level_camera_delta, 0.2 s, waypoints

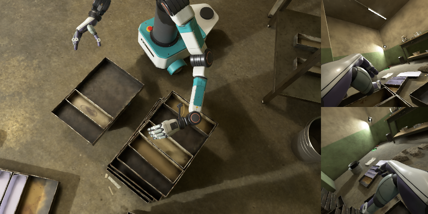R -239 1183 760, 21 43 -88, -98 4 -21, 93, tips 15 -10 122, 21 103 119, 4 105 123, -13 105 119, -28 101 98. L 91 1357 397, -80 59 -10, 48 74 47, 17, tips 15 -32 122, 21 -63 123, 4 -64 123, -13 -64 120, -28 -68 108. Camera 1773, 9 93 36, 100 -10 0

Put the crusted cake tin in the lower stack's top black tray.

R500500500 L457496509493489510502t500501500i500499500m500499500r500500500l500500500
